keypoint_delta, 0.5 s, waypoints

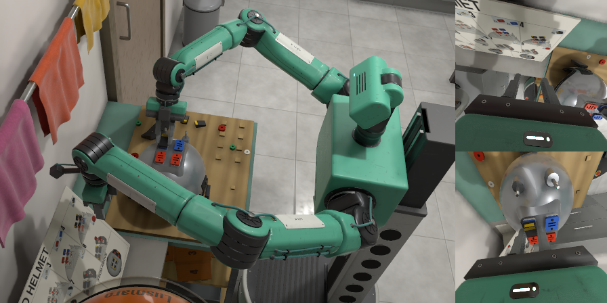R -85 1077 963, -4 92 -39, 99 0 -11, 25. L -214 1038 689, 0 100 0, 11 0 99, 45. Base. Camera 1350, 7 75 65, 100 -10 0

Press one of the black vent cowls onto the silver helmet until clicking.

R499500498487503504517502501 L498501500500499500500499500 B500500500
